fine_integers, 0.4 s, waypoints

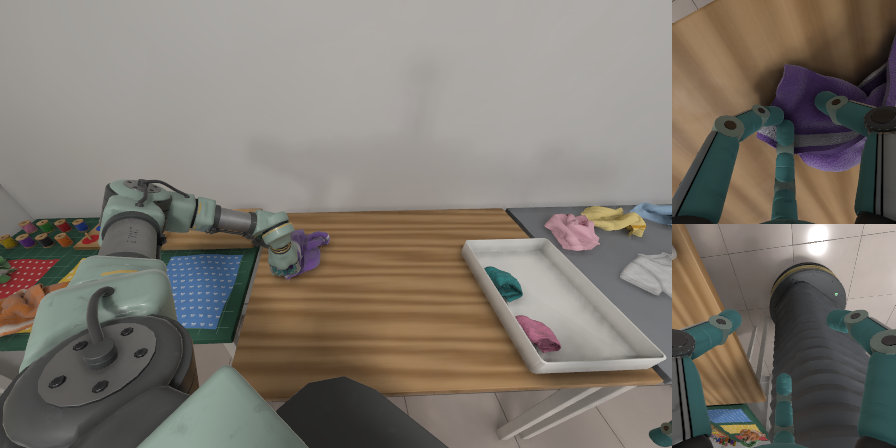R 377 -258 1000, -10 14 -98, -99 -6 10, 89, tips 0 -53 147, 46 26 146, -46 26 147. L 430 512 800, 17 17 -97, 69 68 24, 23, tips 0 42 146, 8 -4 146, -8 -3 145. Base. Head 37 39. Camera 93 52 1442, 62 47 -63, 61 -80 0
37674,-25799,99990,-22440,21377,2711,8949,0,-5284,14676,4555,2638,14639,-4572,2631,14682,43012,51184,80001,11737,27940,3457,2321,0,4154,14639,816,-438,14599,-755,-269,14547,0,0,0,6504,6819

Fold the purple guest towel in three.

37677,-25783,99996,-22441,21379,2707,9000,0,-5308,14677,4564,2695,14624,-4582,2688,14668,42177,49848,79846,11539,28199,3051,2474,0,4111,14610,850,-533,14641,-805,-465,14623,3,-2,1,6488,6824
